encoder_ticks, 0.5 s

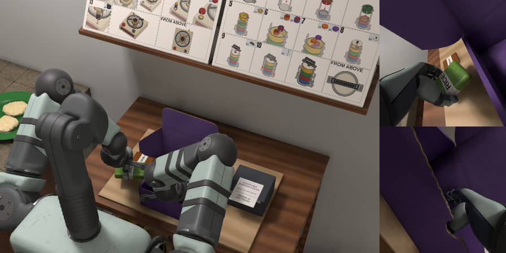R joints 110 -4 50 109 64 31 10, 475 -29 26, 9 -20 -98, 99 15 6, 81, tips 13 -18 99, 18 95 101, 3 93 103, -11 93 100. L joints 129 9 30 123 48 21 33, 477 177 66, 0 -1 -100, -92 -39 0, 54, tips 13 -7 104, 17 -73 106, 4 -73 106, -10 -73 102. Torso joints 739. Base. Camera -416 -463 1286, 65 31 -69, 43 -91 -1
3304,1998,2620,3285,2776,2395,2167,81,13,-18,99,18,95,101,3,93,103,-11,93,100,3514,2151,2392,3443,2597,2290,2421,54,13,-7,104,17,-73,106,4,-73,106,-10,-73,102,739,0,0,2048

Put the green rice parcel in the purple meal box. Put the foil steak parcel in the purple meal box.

3360,2022,2649,3327,2787,2365,2170,81,14,-15,101,18,94,102,3,93,103,-11,94,100,3515,2151,2393,3444,2597,2290,2422,39,12,-19,104,18,-67,106,3,-71,105,-11,-70,102,739,0,0,2048
